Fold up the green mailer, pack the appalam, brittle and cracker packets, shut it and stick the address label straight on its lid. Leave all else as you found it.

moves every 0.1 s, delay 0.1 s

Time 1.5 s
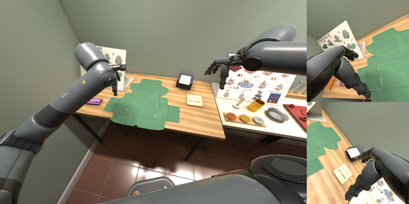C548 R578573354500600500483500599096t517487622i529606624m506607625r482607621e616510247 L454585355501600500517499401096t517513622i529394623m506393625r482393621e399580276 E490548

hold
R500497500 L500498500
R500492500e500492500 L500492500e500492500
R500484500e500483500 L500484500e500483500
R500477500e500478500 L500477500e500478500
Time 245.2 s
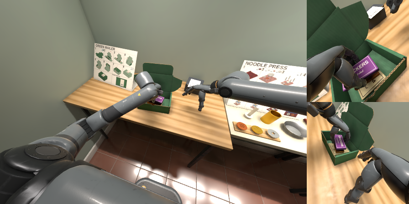C547 R558605350476597490461500592096t517481619i530611622m506613621r481613618e619532257 L507621372500600500456500410050t517488624i527421625m506421624r485421621e426601301 E518547

L500508499t502485498i499508499m500504500r500502500
Lt501495500i500503500m500501500r500501500
L499501500t500501500i500499500m500499500r500499500
Lt500501500i500499500
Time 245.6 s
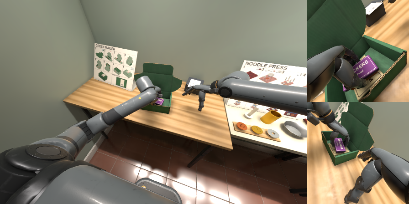C547 R558605350476597490461500592096t517481619i530611622m506613621r481613618e619532257 L507625372500600500456500410051t517488624i527420625m506420624r485421621e425602299 E518547

Lt500501500i500498500m500498500r500498500
L500500500t500502500i500498500m500498500r500497500
Lt500505500i501494500m500494500r499493500
Lt500505500i501494500m500494500r499493500
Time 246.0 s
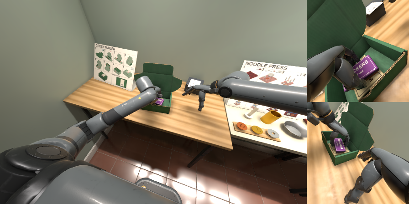C547 R558605350476597490461500592096t517481619i530611622m506613621r481613618e619532257 L507626373500600500457500410057t517491624i527417625m506418624r484418621e425602299 E518547

Lm500495500
hold
Lr500499500
hold
hold
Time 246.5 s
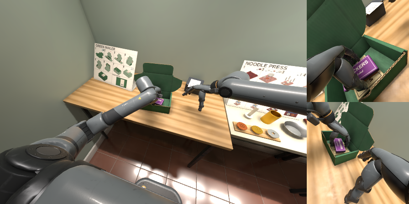C547 R558605350476597490461500592096t517481619i530611622m506613621r481613618e619532257 L507626373500600500456500410067t517495624i527412625m506412624r484412621e425602299 E518547

hold
hold
Lt500499500
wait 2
L500484499
L500468498
L498463493e497489510
L494468488500501500500
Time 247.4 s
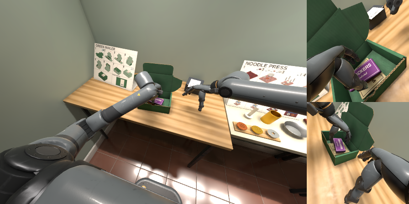C547 R558605350476597490461500592096t517481619i530611622m506613621r481613618e619532257 L507615371500600500456500410066t517495624i527412625m506412624r484412621e425599302 E518547

L479479492498504499500
L463490500497507497500
L454495504496508495500
L453495504496508495500
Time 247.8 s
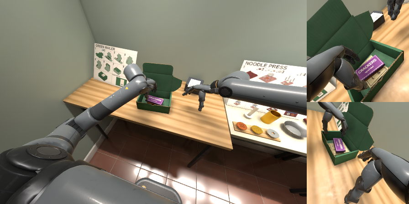C547 R558605350476597490461500592096t517481619i530611622m506613621r481613618e619532257 L493609370505600497449499414066t517495624i527412625m506412624r484412621e415597297 E518547

L454495504496508496500
L455495503496508496500
L455494504496508495500
L454494504496508495500
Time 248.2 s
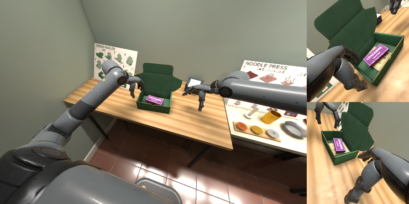C547 R558605350476597490461500592096t517481619i530611622m506613621r481613618e619532257 L476607371510599491440499420066t517495624i527412625m506412624r484412621e406594292 E518547

L454495504496508496500
L455495504496508496500
L457495504496507496500
L462496503497507496500
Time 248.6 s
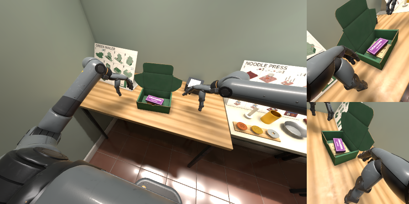C547 R558605350476597490461500592096t517481619i530611622m506613621r481613618e619532257 L454604373517597483429500429066t517495624i527412625m506412624r484412621e400591287 E518547

L477497502
L492499501499501500500
hold
hold
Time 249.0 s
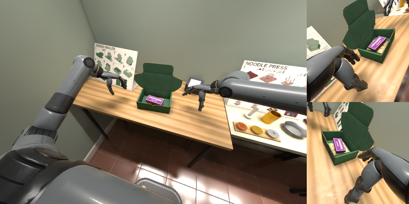C547 R558605350476597490461500592096t517481619i530611622m506613621r481613618e619532257 L448604373518597481427500432066t517495624i527412625m506412624r484412621e399589287 E518547

hold
Le494492499
Le486481497
Le482474496
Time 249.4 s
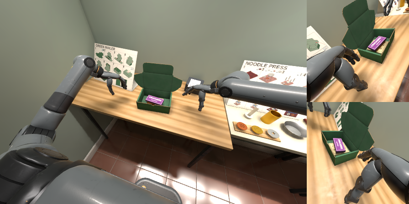C547 R558605350476597490461500592096t517481619i530611622m506613621r481613618e619532257 L449604373517597481427500432066t517495624i527412625m506412624r484412621e398588287 E518547

Le483472496
Le485471496
L499500500
Le497492500
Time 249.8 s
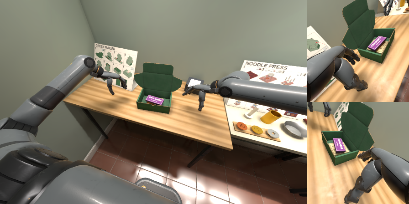C547 R558604350476597490461500592096t517481619i530611622m506613621r481613618e619532257 L448604373517597481427500432066t517495624i527412625m506412624r484412621e391576286 E518547

hold
hold
Li500499500
Lt500503500i500496500m500498500r500503500
Lt500509500i501490501m500493501r502521494
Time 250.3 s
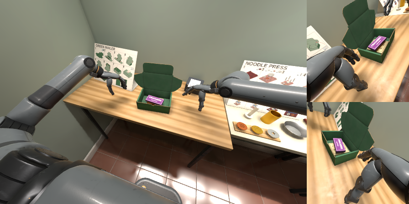C547 R558605350476597490461500592096t517481619i530611622m506613621r481613618e619532257 L448604373518597481427500432067t517495624i527411625m506412624r484412621e390574285 E518547

Lt500514499i501486500m500487501r503539477
Lt500514498i501488498m500485500r503541456
Li501493498m500489499r501524456
hold
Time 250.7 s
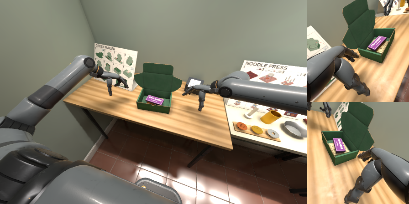C547 R558605350476597490461500592096t517481619i530611622m506613621r481613618e619532257 L448604373518597481427500432096t517510622i529396624m506397625r487457585e390574285 E518547

hold
Lr500500496
Lr500500498
hold
hold
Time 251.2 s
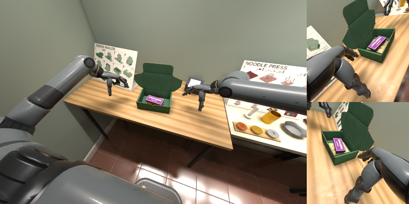C547 R558605350476597490461500592096t517481619i530611622m506613621r481613618e619532257 L448604373518597481427500432096t517512622i529394623m506393624r487460567e390574285 E518547

hold
Rt500501500i500503498r500499501
Rt500502501i500499500m500498501r502478503
Rt500504502i500497501m500496502r505446491
Rt500505503i500497501m500495503r505434461
Rt500505503r503457451
Rt500503501r501484465
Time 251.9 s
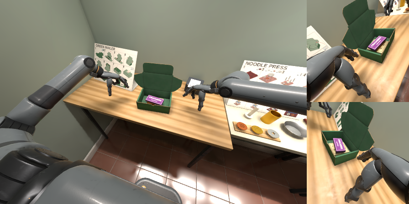C547 R558605350476597490461500592096t517485621i529603624m506609624r487546593e619532257 L448604373518597481427500432096t517512622i529394623m506393624r487460567e390574285 E518547

Rr500497487
Rr500499494
hold
Rr500501497
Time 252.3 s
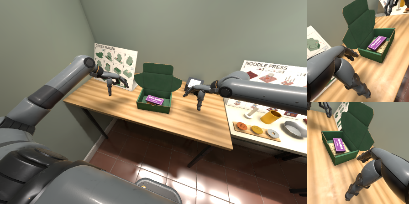C547 R558605350476597490461500592096t517487621i529602625m506608624r487540570e619532257 L448604373518597481427500432096t517512622i529394623m506393624r487460567e390574285 E518547

hold
Rt500504502i500501500m500498501 Lt500495501i500504501m500501500
R501498504500504503500t500510502i500496500m500492500 L501498504499496497500t500488501i499511501m500507500
R502495510500510507500t500514502i499490500m500488500 L503495509497490494500t500483501i499515501m500512500
R502493514500514509500i499489500m500488500e499498501 L504493513496487492500t500486500i499513500m500512500
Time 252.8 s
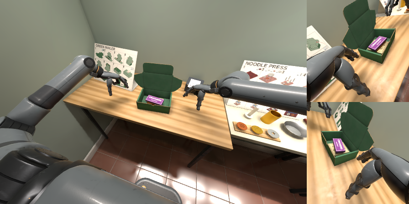C547 R558604351474596491463499593095t517491623i529601625m506604625r487540567e619532257 L449603374520596481428501430092t517507623i529400625m506396624r487460567e390574285 E518547

R502493514499514509500i499490499m500488500e498495501 L504493514496486491500t500487500i499512500m500512500
R502493514500514510500i499489500m500488500 L504493514496486491500t500487500i499512500m500512500
R502493514500514510500t500494499i499488500m500488500 L503493513496486491500t500487500i499512500m500512500
R502494513500514510500t500487498i499488500m500488500 L504493513497486491500t500489500i499512500m500512500
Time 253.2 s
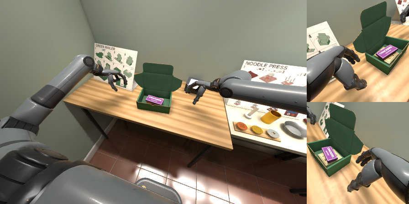C547 R559601357460591497483496599066t517504626i527586625m506588625r487541567e619531257 L451600380535591480444504417057t517488623i527417625m506412624r487460567e391576287 E518547

R502494513500514509500i499489500m500488500 L504494513497486491500t500498500i500505500m500512500
R501494514500514509500t500503500i500499500m500500499 L504494513496486491500t500499500i500504500m500505500
R501493515500514510500t500503500i500501500m500501500 L505493514496486491500t500498500m500505500
R501493519500515510500t500505500i500498500m500496500 L507493518497486491500
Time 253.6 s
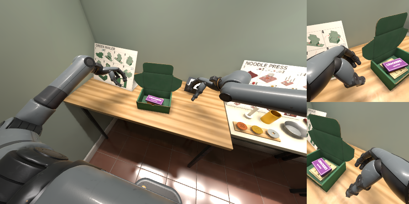C547 R559598364446584508508495600063t517496624i526575625m506577624r487541567e619534258 L453597386553583485466504406037t517480623i526428625m506426625r487460567e393578288 E518547

R501493523500515510500t500508500m500496501 L510493522497486491500i500502500
R499495529500510507500t500511500m500495500 L512495525497490494500t500501500i500501500
R498497533500505504500t500510500 L514497528499495497500t500499500i500499500
R497498525t500510500i500499500e488499517 L511498521500498499500i500499500
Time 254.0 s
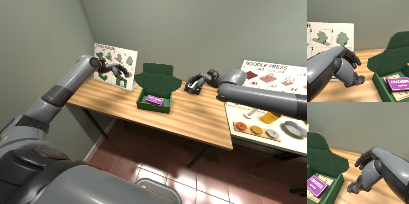C546 R559595374439577517524498597052t517504624i526572625m506573625r487541567e618539261 L457594395563577490482502402033t517478623i526430625m506429624r487460567e396579292 E518547

R499499511501501500500t500511500e494498508 L505499509t500499500
Rt500512500e499499501
Rt500506499i500497499m500497499r500500499
Rt500501500i500500499m500499500r500499500
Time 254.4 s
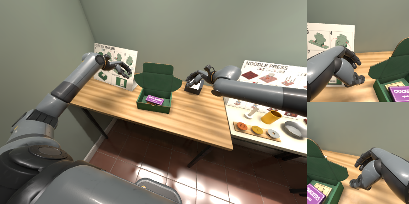C547 R558594380438577519526497596037t517517624i526571625m506571625r487541567e615538266 L461594400564576491484502401032t517478623i526429625m506429624r487460567e400579296 E518547

Rt500502500i500501500
R500501501t500510498i500497500m500497499r500500499 L500501501
R500501500t500503500i500501501m500501500r500501500 L499501501
hold
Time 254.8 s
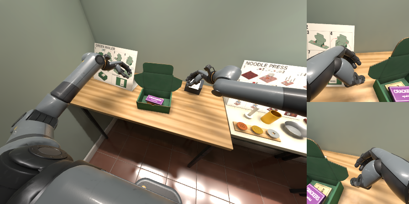C547 R558594380439577519526497596030t517523623i526570624m506569624r487540566e615538266 L461594400564576491484502401032t517478623i526429625m506429624r487460567e400579296 E518547

Rr500500501
hold
hold
R485502505498497500500t500504500i500496500m500497501 L516502498498502500500t500497500i500504500m500504500
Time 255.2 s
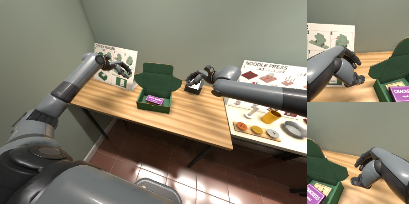C547 R558595380439577519526497596032t517523624i526571625m506571624r487540567e615539266 L460594401564576491484502401032t517478623i526429625m506429624r487460567e400579297 E518547

R470504510496494501500t500505499i500497499m500499500 L532504496497504501500t500496500i500502500m500502500
R466505511t500511498i499494499m500495499r500500498 L535506496498503501500t501487497i499506498m500506498r500500498
R473504508t500502500i500498500m500498500r500500499 L528505496t499500500i500501500m500501500r500499500
R485501503t500505499i500497500m500496499r500500499 L516501496t500494499i500504500m500504499r500500499
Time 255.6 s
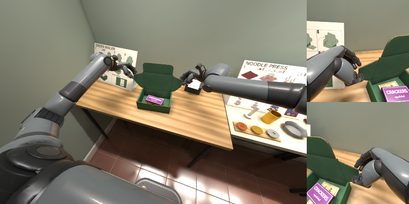C547 R547597384437577513521501598020t517530623i525566624m506567624r487540566e609538272 L472596399563577486480499402020t517470622i525433624m506434624r487460566e403580299 E518547

Rt500496501i500501500m500500501r500500501 Lt500504501i500499501m500499501r500500501
Rm500501500 Lt500498500i500501500m500502500
Rt500499501i500498500m500498500 Lt500501501i500502500m500501501
Rt500504500i500496500m500495500 Lt500498501i500504500m500504501
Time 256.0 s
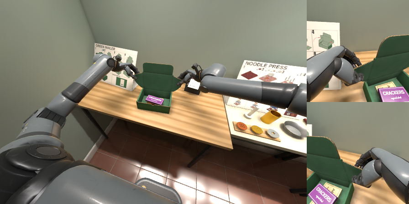C547 R544596384437577513521501598022t517528624i525566624m506566624r487540567e607539274 L475596399563577487480499402019t517470623i525435624m506435624r487460567e404581300 E518547

Rt500505500 Lt500497500i500504500m500504500
R500500499t500505500i500496500m500495500 Lt500496500i500504500m500505500
Rt500504500i500496500m500495500 Lt500496500i500504500m500505500
R500500500t500504500i500496500m500495500 Lt500497500i500504500m500505500
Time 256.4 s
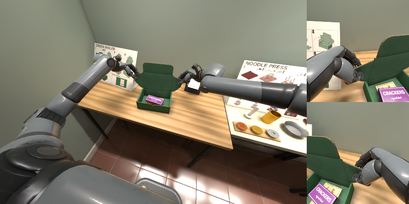C547 R544597384437577513521501598009t517534624i525561624m506559625r487540567e607539274 L475596399563577487480499402010t517467623i525440625m506441625r487460567e404581300 E518547

Rt500504500i500496500m500495500 Lt500496500i500505500m500506500
Rt500504500i500496500m500495500 Lt500496500i500505500m500506500
Rt500505500i500496500m500495500 Lt500496500i500505500m500505500
Rt500501500i500495500m500499500 Lt499500500i500502500m500501499
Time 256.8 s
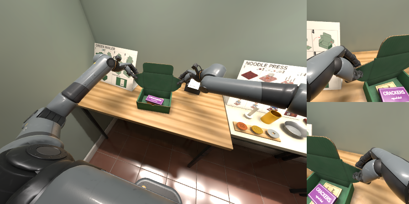C547 R544597384437577513521501598001t517537624i524556625m506555625r487540567e607539274 L475596399563577487480499402001t517463624i524445625m506446625r487460567e404581300 E518547

Rt500502499i500498500m500498499 Lt501489496i500504498m500506496r500500499
Rt501513495i500496498m500493496r500500499 Lt503478490i499509495m500511493r500500497
Rt503524490i499491496m500488494r500500497 Lt504471486i499513494m500514492
Rt504531485i499486493m500485491 L500500500r500500497
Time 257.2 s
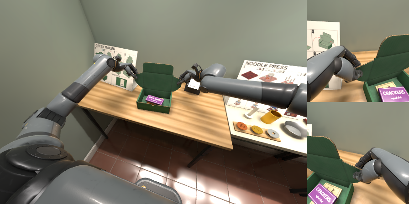C547 R544597384437577513521501598000t517540623i524554624m506554625r487540565e607539274 L475596398563577487480499402000t517461623i524447624m506447624r487460564e404581300 E518547

Rt504529486r500500497 Lm500514492r500500497
Rm500485491r500500497 Li499513494r500500497
Rr500500497 Lr500500497
Rm500485492r500500497
Lr500499497
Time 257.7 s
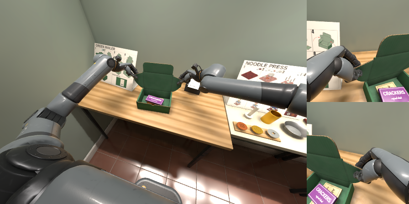C547 R544597384437577513521501598000t517540623i524554624m506553625r487540560e607539274 L475596399563577487480500402000t517460622i524447624m506447624r487460560e404581300 E518547

Rr500501497
hold
Lr500499499
R500500499501500500500r500501499 L500500499501500500500
R499501494506500499500e510517492 L499501494506500499500e492502489
R498501489512500497500e519535484 L498501488512501497500
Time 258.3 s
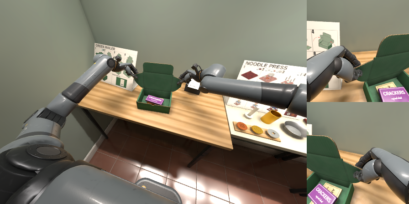C547 R544597384437577515521499598000t517540623i524554624m506553625r487542557e609542273 L475596398563577488480501402000t517460622i524447624m506447624r487458557e403582298 E518547

R497502485515500497500e518547479 L497503484515501497500e491509486
R497504484516500497500 L498505484516500496500
R497505485516500498500 L498507484515500496500
R497506485515500498500 L497508484513500497500
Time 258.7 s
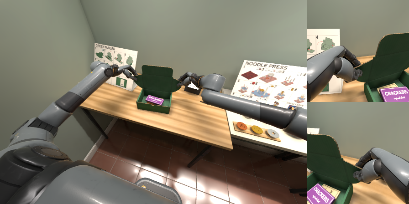C547 R543597379441576529520479596000t517540623i524554624m506553625r487542557e614557267 L474596394566575503480521404000t517460622i524446624m506447624r487458557e398586290 E518547

R498507486513500498500 L498509485513501497500
R498508487513500498500 L498510486513501497500
R498509487513500498500 L498512486512500498500
R498511487513500498500 L499513487512500498500
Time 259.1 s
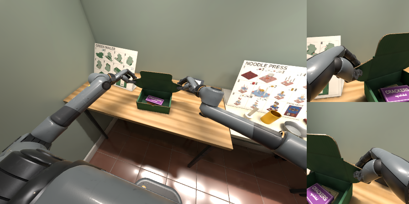C546 R542599374444570544519459589000t517541623i524554624m506553625r487542557e615576257 L472598388570569518482542411000t517460622i524446624m506448624r487458557e396592278 E518547

R499512489513500498500 L499514488512501497500
R499513490512500498500 L499515489512501497500
R501510494507502500500 L500512493506498497500
R502505500499505504500 L501506500497495497500
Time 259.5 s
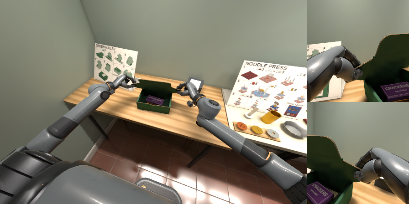C546 R541603368447562558517441579000t517540623i524554624m506553625r487542557e608598246 L471602383573561532485560421000t517460622i524446624m506448624r487458557e395597268 E518547

R502501504494508506500e501497504 L502502505491493497500
R502500505493510508500e501495506 L503501505490491497500
R502500504493511508500e497500505 L503501504490490496500
R502500504493511508500 L503501503490489495500
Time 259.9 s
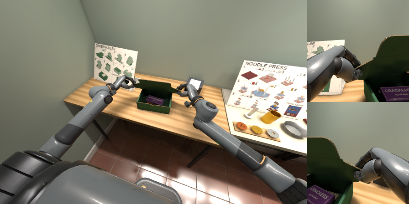C546 R541602369448561560529447579000t517540623i524554624m506553625r487542557e607597247 L471601383572561533495553415000t517460622i524446624m506448624r487458557e402605266 E518547

R501500503493512508500 L503501503491487495500
R500500503493514509500 L503500502491486495500
R500500502494514509500 L504500502491486495500
R499499502495514508500t505528486m500483490r500501499 L504500502492486495500
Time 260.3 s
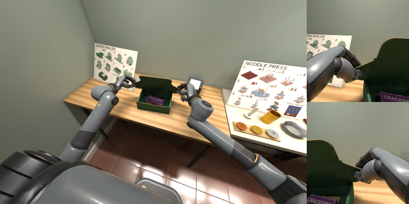C546 R541601370451560563549459577000t516540623i524553624m506554625r487542557e603600249 L472601384570560538514541410000t516460622i524447624m506447624r487458557e417616264 E518547

R498499501495515507500 L504500500492485495500
R497499501495516507500e479508512 L505500500492484495500
R496499501495516507500 L506500499493484495500e533509500
R495499501495517507500 L506499499493484495500e524505501
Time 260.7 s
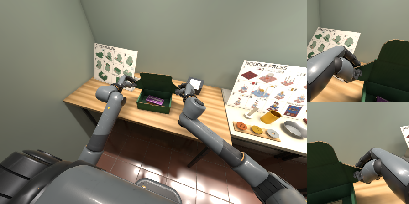C546 R540601371461560570571472564000t516540623i524553624m506555625r486543556e593605254 L473600384564560548539528412000t516460622i524447624m506446624r487458557e436623263 E518547

R495499500497513505500 L505499499495487497500e515502502
hold
Rt507528487m500482490
L502501500499500499500t506474488m500516492r500499499
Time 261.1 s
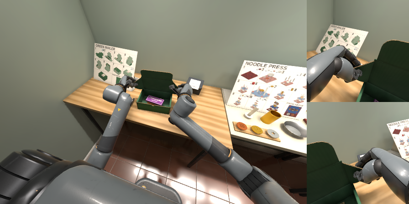C547 R539600370468561573581478554000t516541623i524553624m506555625r486543556e588607256 L474600384559561553552522417000t516460622i524447624m506446624r487458557e439623263 E518547

R499500501
hold
hold
R499500501499501501500 L502501501500499500500
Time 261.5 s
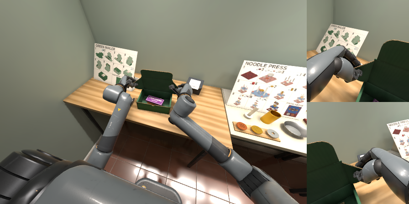C546 R539600371468561573581478554000t516540623i524553624m506555625r486543556e588607257 L474600384559561553552521417000t517460622i524447624m506446625r486457556e439623263 E518547

R497499501498507503500 L504500500498493498500e508501502
R494499500498514505500 L506499499496486496500e511501504
R492499500498517506500 L507499498495483495500e509500507
R491499500497518506500e474497519 L508499497496482495500e504499511
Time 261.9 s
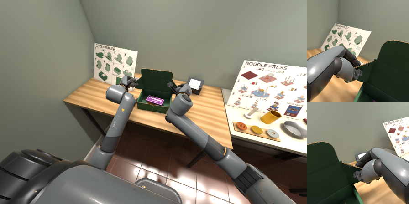C547 R538600371473561575587482546000t516540623i524553624m506555625r486543556e583608259 L475599384555561557561518423000t517460622i524447624m506447625r486457556e442624264 E518547

R491499500498519506500e478491522 L508499497496482496500e501498514
R491499500499518505500t505521491i499490496m500486493e477492519 L507499497497483496500t504480492i499510496m500512494e500497516
R494498500500511503500t502507498i500497499m500495498 L506499498499489497500t501493498i500503499m500504498e500497511
R496498500500504501500t500499500i500501500m500501500 L503499499t500501500i500499500m500499500e498498505
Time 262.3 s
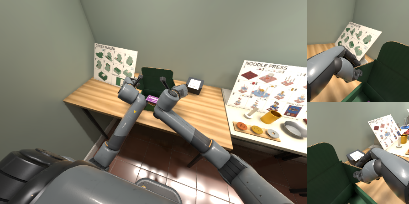C547 R536600370489561578597490521000t517540623i524554624m506554625r486543556e573605267 L477599382542562566580510440000t517461623i524447624m506447625r486457556e443623269 E518547

Rt500499500 L502499499i500499500e489496506
Rt500499500i500501500m500502500 Lt500501500i500499500m500499500e478494510
Rt500499500 Le473491512
Ri500500499 Li500500499e473489512
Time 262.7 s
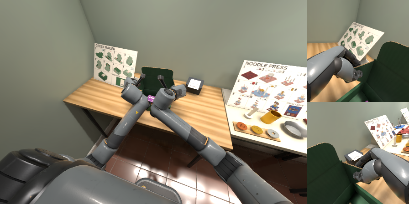C547 R535599371492561579598491517002t517538623i524556624m506557626r486543556e571605268 L478598382540561568582509443002t516462623i524444624m506444625r486457556e437621272 E518547

R499500499t500498500i500501499m500501499 L501500499t500502500i500499499m500499499e475488512
R496501498t500496500i500504500m500503499r500498504 L504500496i500498499m500498499e483491509
R492501497500499500500t500497500i500503500m500502499r500499505 L506500494m500498499e490495504
R490501496500494499500t500494500i501506500m500504498r500498506 L507501493500505501500t500505500i501495500m500494499r500502504e490497498
